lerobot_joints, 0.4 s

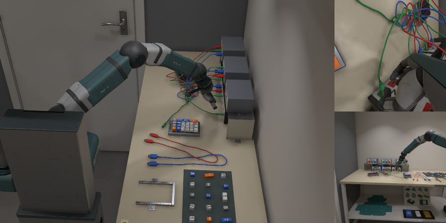R joints 50 56 71 23 -71, 488 -558 62, -29 -54 -79, 92 8 -39, 12, tips 18 28 106, 17 66 108, 6 43 74. Torso joints 665. Base. Camera -1041 -427 1184, 80 5 -60, 6 -100 0
{"j1.pos": 50.3, "j2.pos": 55.6, "j3.pos": 71.0, "j4.pos": 23.4, "j5.pos": -71.0, "grip.pos": 12, "thumb_x.pos": 17.6, "thumb_y.pos": 28.0, "thumb_z.pos": 106.4, "index_x.pos": 17.5, "index_y.pos": 65.8, "index_z.pos": 107.6, "middle_x.pos": 6.2, "middle_y.pos": 43.2, "middle_z.pos": 73.9, "t1.pos": 664.9, "forward.pos": 0.0, "left.pos": 0.0, "turn_left.pos": 0.0}

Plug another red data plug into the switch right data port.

{"j1.pos": 50.0, "j2.pos": 54.2, "j3.pos": 72.5, "j4.pos": 23.5, "j5.pos": -70.7, "grip.pos": 12, "thumb_x.pos": 17.8, "thumb_y.pos": 27.4, "thumb_z.pos": 106.2, "index_x.pos": 17.4, "index_y.pos": 65.5, "index_z.pos": 107.6, "middle_x.pos": 6.2, "middle_y.pos": 43.7, "middle_z.pos": 73.4, "t1.pos": 664.8, "forward.pos": 0.0, "left.pos": 0.0, "turn_left.pos": 0.0}
